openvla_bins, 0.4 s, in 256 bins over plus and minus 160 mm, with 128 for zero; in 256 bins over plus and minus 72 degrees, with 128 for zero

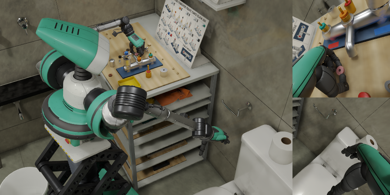R 272 203 1428, 4 74 67, 78 -45 45, 96, tips 15 -12 123, 21 106 124, 4 106 125, -13 107 122, -28 104 102. L -57 -257 2091, 3 74 67, -79 -39 47, 8, tips 17 -29 107, 18 -62 108, 6 -44 74, -10 -41 66, -22 -39 59. Base. Camera 2045, -4 -75 -67

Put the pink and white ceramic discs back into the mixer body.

128 128 128 128 128 128 255 128 128 128 128 128 128 128 128 128 128 128 128 128 128 128 128 128 128 128 128 128 0 129 121 125 129 133 124 128 128 125 128 128 126 129 127 125 128 128 128
